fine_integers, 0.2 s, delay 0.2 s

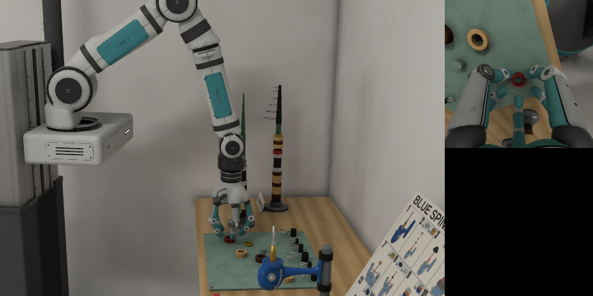R 476 75 35, -1 0 -100, -34 94 0, 47, tips 0 -32 146, 29 -10 147, 18 25 147, -19 26 147, -30 -9 147. Camera 629 -1504 681, -11 96 -25, 99 11 1
47598,7458,3488,5421,-30884,-14,4698,0,-3154,14647,2932,-959,14682,1841,2498,14672,-1882,2575,14682,-2980,-945,14702

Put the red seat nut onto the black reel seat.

47535,7413,1598,5422,-30903,-13,2514,0,-2218,14655,1960,-616,14601,1220,1694,14592,-1255,1722,14601,-1933,-599,14625
